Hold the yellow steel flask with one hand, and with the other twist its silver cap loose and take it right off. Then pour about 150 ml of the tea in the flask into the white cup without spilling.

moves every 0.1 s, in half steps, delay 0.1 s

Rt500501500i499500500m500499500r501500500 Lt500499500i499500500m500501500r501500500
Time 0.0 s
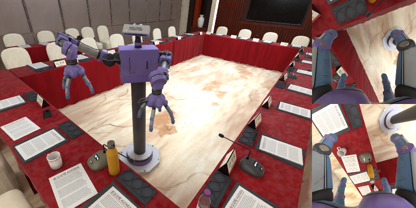C530 R371636530500600500597500474195t500390679i609500679m500609679r391500679 L505660482500600500403500526195t500610679i610500679m500390679r390500679

R503504492500498494500t500512500i488500500m500488500r512500500 Lt500488500i488500500m500512500r512500500
R508508479502496487500 Li488500500m500512500r512500500
R518516460501494477500t500510500i489500500m500489500r511500500 Lt500490500i489500500m500511500r511500500
R528524441501492465500t500506499i490500499m500490499r510500499 Lt500494500i489500500m500511500r511500500
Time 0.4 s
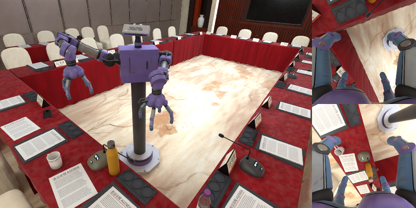C530 R372638527506600501597494476177t500402679i598500679m500598679r402500679 L505660482500600500403500526178t500599679i598500679m500402679r402500679

R534532424496494456500t500505500i489500500m500489500r511500500 Lt500495500i489500500m500511500r511500500
R539540412490496450500t500505500i489500500m500489500r511500500 Lt500495500i489500500m500511500r511500500
R545544409485500447500t500507500i489500500m500489500r511500500 Lt500494500i489500500m500511500r511500500
R546546411480504448500t500508500i496500500m500496500r504500500 Lt500492500i489500500m500511500r511500500
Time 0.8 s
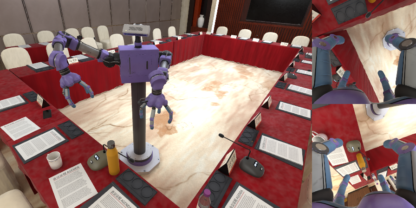C530 R380644513533594500593467481160t500407679i587500679m500587679r413500679 L505660482500600500403500526161t500593679i587500679m500413679r413500679

R542548415478508448500t500509500i496500500m500496500r504500500 Lt500492500i489500500m500511500r511500500
R537550421475514450500t500503500 Lt500491500i489500500m500511500r511500500
R531552430474520453500t500504501i485500500m500485500r515500500 Lt500491500i488500500m500512500r512500500
R523550442476524457500t500502500i499500500m500499500r501500500 Lt500491500i488500500m500512500r512500500
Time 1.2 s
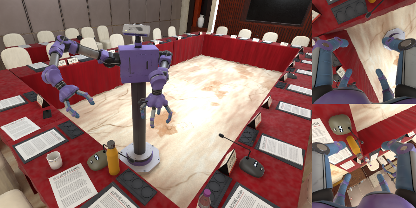C530 R391654493567572483570430485145t500416679i581500679m500581679r419500679 L505660482500600500403500526135t500581679i573500679m500427679r427500679

R517548450477528462500t500505500i494500500m500494500r506500500 Lt500491500i488500500m500512500r512500500
R512544457478530463500t500502500i506500500m500506500r494500500 Lt500491500i488500500m500512500r512500500
R508540466482532471500t500501500 Lt500489500i488500500m500512500r512500500
R503534476486532475500 Lt500488500i489500500m500511500r511500500
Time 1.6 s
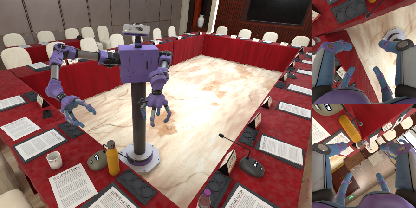C530 R395663482578548460546412486137t500420679i576500679m500577679r424500679 L505660482500600500403500526109t500570679i559500679m500441679r441500679

R503530479487530477500 Lt500488500i494500500m500506500r506500500
R500532479489532478500 Lt500487500i496500500m500504500r504500500
R497536481493538480500 Lt500498499i496500499m500504499r504500499
R494534484494542478500 Lt500492498i486500496m500514496r514500496
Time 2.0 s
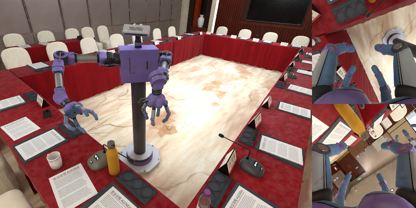C530 R394670477573531439528405484139t500420679i579500679m500579679r421500679 L505660482500600500403500526085t500554679i550500679m500450679r450500679

R495530486497538481500 Lt500497499i497500499m500503499r503500499
R499522490501528489500 Lt500488498i489500497m500511497r511500497
R499514493502520493500 Lt500501501i505500502m500495502r495500502
R499512496503516495500 Lt500500501i507500502m500493502r493500502
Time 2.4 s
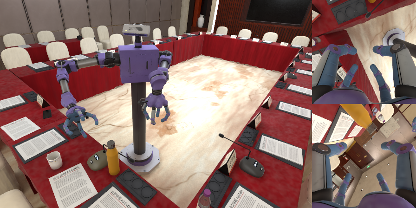C530 R393675474559524423514403481139t500420679i579500679m500579679r421500679 L505660482500600500403500526068t500547677i541500677m500459677r459500677

R498510494503516495500
R496508493503518495500
R498512494505518493500
R498516491509516495500
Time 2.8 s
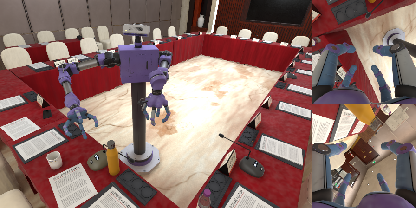C530 R391677472550523417507403477139t500420679i579500679m500579679r421500679 L505660482500600500403500526079t500549679i549500679m500451679r451500679

R501518492510514496500
R503520489513512497500
R505522488514514495500
R504526483519514494500
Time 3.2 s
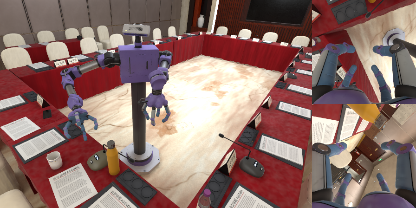C530 R391681470542528414501405470139t500420679i579500679m500579679r421500679 L505660482500600500403500526079t500549679i549500679m500451679r451500679

R504528478526512496500
R506532473530506498500
R510536469534498496500
R512540465536488495500
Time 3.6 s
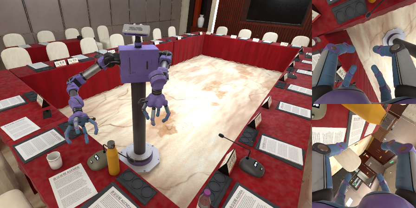C530 R392688466538543418496412452139t500420679i579500679m500579679r421500679 L505660482500600500403500526079t500549679i549500679m500451679r451500679

R513540464537476494500
R513542467536468489500
R513538472531464486500
R515538478525462483500
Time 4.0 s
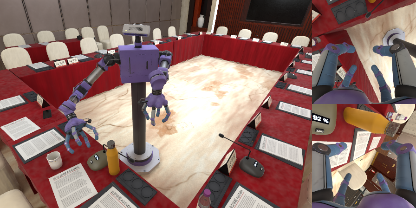C530 R395697459555558441502428431140t500420679i579500679m500580679r421500679 L505660482500600500403500526079t500549679i549500679m500451679r451500679

R522534486518462481500
R532532493515464478500
R538526498511466477500
R548520503507470475500
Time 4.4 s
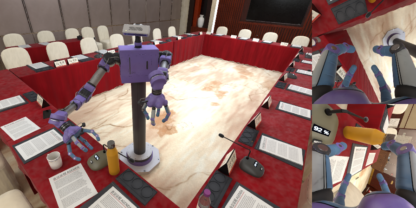C530 R401704457577554467512436424140t500420679i579500679m500580679r421500679 L505660482500600500403500526079t500549679i549500679m500451679r451500679

R551514506504474478500
R542506505502482485500
R530502503501488492500
R515502502502494496500
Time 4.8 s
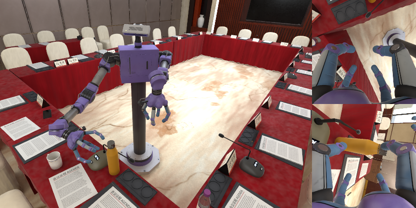C530 R412705459589542482515435425140t500420679i579500679m500580679r421500679 L505660482500600500403500526079t500549679i549500679m500451679r451500679

hold
R500500500500500500500
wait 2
R514510501 L510500496499508501500
R527522500 L523500493496518504500
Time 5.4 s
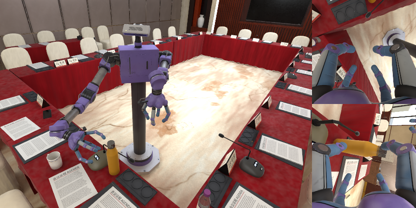C530 R413705459590541484516435425140t500420679i579500679m500580679r421500679 L505660482500600500403500526079t500549679i549500679m500451679r451500679

R538530501 L532498488493532507500
R540532500 L533494486491544508500
R541532501 L531492486488554508500
R544532501 L525490486484560506500
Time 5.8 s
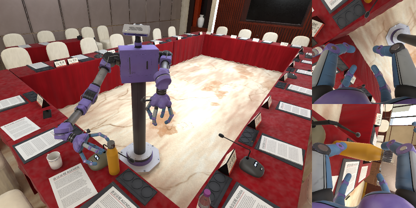C530 R419710459590541484516435425140t500420679i579500679m500580679r421500679 L510660480497600496409498542079t500549679i549500679m500451679r451500679

R542532503 L518490487481564503500
R543532500499500499500 L508490488481566503500
R543530497499502496500 L506492489482568500500
R546528497499504496500 L506492489480568499500
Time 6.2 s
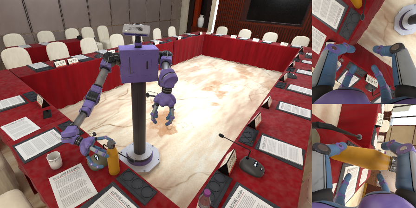C530 R429718459590540484515435426140t500420679i579500679m500580679r421500679 L514657477488598487442504581079t500549679i549500679m500451679r451500679

R544526496499506496500 L503492492479566497500
R544524493498506491500t500506500i495500500m500495500r505500500 L502492493478566496500
R542520490498508489500t500512500i489500500m500489500r511500500 L502492493476566494500
R542516490498510489500t500512500i489500500m500489500r511500500 L502494493478568493500
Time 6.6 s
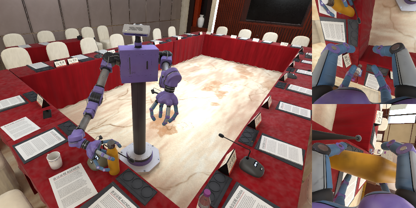C530 R439723458591535480510434426138t500421679i579500679m500579679r421500679 L515655474481596480488518598079t500549679i549500679m500451679r451500679

R536512489498510489500t500510500i488500500m500489500r512500500 L502494493476568492500
R530510489497510487500t500511500i488500500m500488500r512500500 L502494493475566490500
R523506490496510490500t500512500i488500500m500488500r512500500 L500496494475566490500
R520504493498508491500t500513500i488500500m500488500r512500500 L498496494475566490500
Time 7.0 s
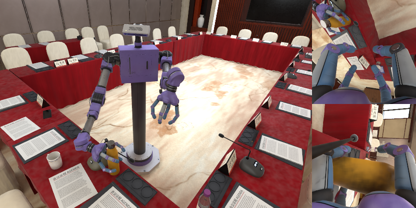C530 R446726456593528475500432427113t500434679i567500679m500567679r433500679 L515654473476594474532532589079t500549679i549500679m500451679r451500679

R516504494498506494500t500513500i487500500m500487500r513500500 L499496496472566490500
R512504495499504496500t500513500i487500500m500487500r513500500 L499496496472564490500
R506502498t500513500i487500500m500487500r513500500 L499496496471564488500
Rt500513500i487500500m500487500r513500500 L498498494471564488500
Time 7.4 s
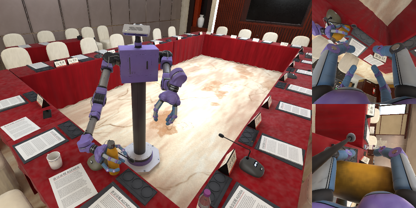C530 R450726454593522469492431428078t500453679i550500679m500550679r450500679 L514653472468590469575543550079t500549679i549500679m500451679r451500679

Rt500514499i487500499m500487499r513500499 L497498497470564487500
Rt500514499i487500499m500487499r513500499 L497498497470564487500
R500500500499500499500t500499500i501500500m500487500r513500500 L497498497470564487500
Rm500501500r512500500 L497498497467564487500
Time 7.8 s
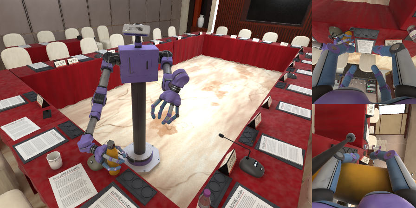C530 R451727454593521469492431428046t500469679i535500679m500535679r465500679 L514652471461586467591541500079t500549679i549500679m500451679r451500679

R500500500500500500500t500497500i502500500m500500499 L497498497467562487500
Rt500515495i482500494m500491495r508500494 L496500498467562487500
Rt500525490i469500486m500474487r517499488 L496502498465562485500
Rt500528486i464500480m500467481r525499482 L497502500464562487500
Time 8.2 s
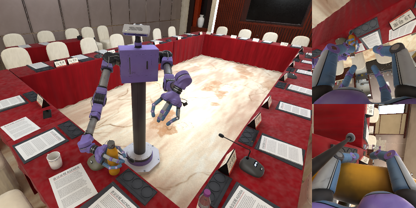C530 R451727454593521469491431428043t500468679i534500678m500531678r476501678 L513652470454582466582526450079t500549679i549500679m500451679r451500679

Rt500520489i479500488m501476486r521498487 L496502498464562487500
Ri491502497m503485493r516496491 L497502500462560488500
Rt500513493i498504502m503489495r514495493 L494502500461560486500
L496502501461560486500
